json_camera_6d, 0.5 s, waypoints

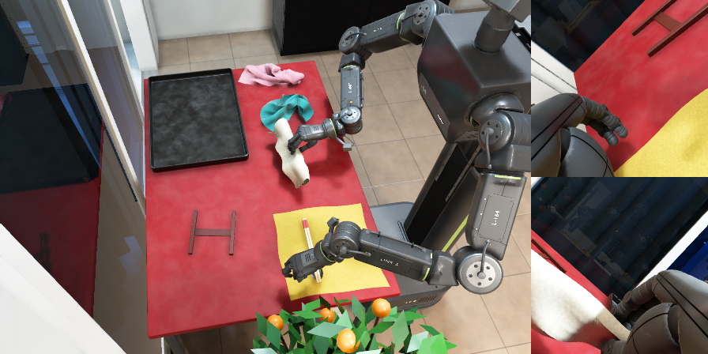R 94 -84 1388, -56 58 59, -80 -20 -57, 7, tips 12 28 104, 20 47 105, 5 49 105, -9 36 47, -18 35 43. L 95 256 1174, -1 59 81, 99 -12 10, 45, tips 13 -11 104, 20 -68 105, 6 -68 105, -8 -34 55, -18 -33 50. Base. Camera 1161, 1 -59 -81
{"right": {"position": [0.094, -0.084, 1.388], "rotation": [0.211, 0.787, -0.579, -0.798, -0.204, -0.567], "gripper": 0.007, "thumb": [0.012, 0.028, 0.104], "index": [0.020, 0.047, 0.105], "middle": [0.005, 0.049, 0.105], "ring": [-0.009, 0.036, 0.047], "little": [-0.018, 0.035, 0.043]}, "left": {"position": [0.095, 0.256, 1.174], "rotation": [-0.155, -0.796, 0.585, 0.988, -0.120, 0.098], "gripper": 0.045, "thumb": [0.013, -0.011, 0.104], "index": [0.020, -0.068, 0.105], "middle": [0.006, -0.068, 0.105], "ring": [-0.008, -0.034, 0.055], "little": [-0.018, -0.033, 0.050]}, "base": [0.000, 0.000, 0.000]}

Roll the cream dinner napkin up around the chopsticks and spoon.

{"right": {"position": [0.094, -0.085, 1.389], "rotation": [0.211, 0.787, -0.579, -0.798, -0.204, -0.567], "gripper": 0.000, "thumb": [0.014, 0.044, 0.099], "index": [0.018, 0.040, 0.103], "middle": [0.005, 0.042, 0.102], "ring": [-0.009, 0.036, 0.047], "little": [-0.018, 0.034, 0.043]}, "left": {"position": [0.096, 0.256, 1.174], "rotation": [-0.155, -0.796, 0.585, 0.988, -0.120, 0.098], "gripper": 0.044, "thumb": [0.013, -0.011, 0.104], "index": [0.020, -0.068, 0.105], "middle": [0.005, -0.068, 0.105], "ring": [-0.008, -0.034, 0.055], "little": [-0.018, -0.033, 0.049]}, "base": [0.000, 0.000, 0.000]}
